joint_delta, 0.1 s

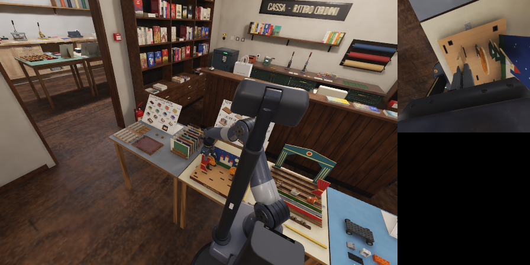R joints -58 48 74 0 58 -31, 338 440 153, 0 0 -100, 100 -4 0, 3. Torso joints 582. Base. Camera -453 137 972, 73 36 -58, 49 -87 9

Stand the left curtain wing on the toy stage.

R501503500500498499497 B500500500
